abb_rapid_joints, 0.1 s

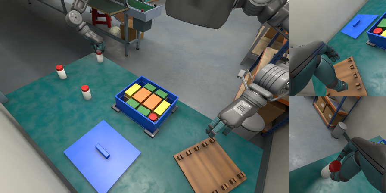R joints 15 95 -50 100 125 -72 -126, 287 -479 79, 0 0 -100, -44 90 0, 20, tips 15 22 125, 15 70 126, 7 43 74, -10 40 66. L joints 44 69 -52 111 65 -53 14, 535 296 178, 0 0 -100, -90 44 0, 70, tips 15 -4 124, 24 -89 126, 7 -89 126, -10 -40 66. Torso joints 398. Base. Camera 922 167 630, -61 -27 -74, -48 87 8
T_ROB_R: MoveAbsJ [14.8,94.6,-50.2,99.7,125.4,-71.8,-125.7], vmax, fine, tool0;
T_ROB_R: g_MoveTo 19.9;
T_ROB_R: Set_thumb [15.0,21.9,124.7];
T_ROB_R: Set_index [14.8,70.1,125.7];
T_ROB_R: Set_middle [6.6,43.5,74.5];
T_ROB_R: Set_ring [-9.8,40.5,66.1];
T_ROB_L: MoveAbsJ [43.5,69.1,-52.0,111.4,65.2,-53.3,13.6], vmax, fine, tool0;
T_ROB_L: g_MoveTo 69.5;
T_ROB_L: Set_thumb [15.1,-4.3,124.4];
T_ROB_L: Set_index [23.7,-88.7,125.6];
T_ROB_L: Set_middle [6.8,-88.9,125.9];
T_ROB_L: Set_ring [-9.8,-40.4,66.1];
Set_torso [398.5];
Set_base [0.0,0.0,0.0];

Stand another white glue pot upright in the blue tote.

T_ROB_R: MoveAbsJ [14.8,94.7,-50.1,99.8,125.4,-71.8,-125.7], vmax, fine, tool0;
T_ROB_R: g_MoveTo 3.6;
T_ROB_R: Set_thumb [15.4,32.2,122.5];
T_ROB_R: Set_index [16.2,58.6,123.4];
T_ROB_R: Set_middle [6.6,43.5,71.9];
T_ROB_R: Set_ring [-9.8,40.5,63.6];
T_ROB_L: Set_thumb [15.2,-4.4,124.4];
T_ROB_L: Set_index [23.6,-88.9,125.6];
T_ROB_L: Set_middle [6.8,-89.1,125.9];
T_ROB_L: Set_ring [-9.8,-40.4,66.2];
